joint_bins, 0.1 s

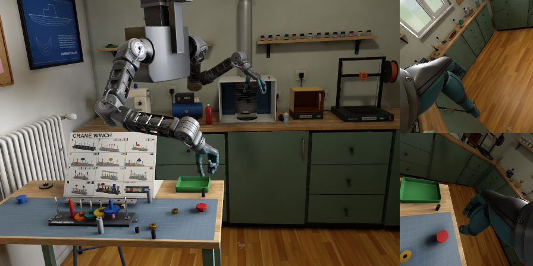R joints 17 46 -23 83 84 -75 -76, 484 -334 163, 0 -1 -100, 17 99 -1, 30, tips 15 25 125, 24 69 125, 6 69 125, -10 40 66. L joints -39 28 50 144 56 -82 -1, 303 439 354, 0 0 -100, -100 0 0, 96, tips 15 12 123, 21 -106 124, 4 -106 125, -13 -107 122. Torso joints 568. Base. Camera 1159 -1285 660, -57 77 -28, 81 58 -5

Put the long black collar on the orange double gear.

113 128 130 139 121 146 142 78 128 128 128 128 128 128 128 128 128 128 128 128 128 128 128 128 128 128 128 255 128 128 128 128 128 128 128 128 128 128 128 128 128 128 128 128
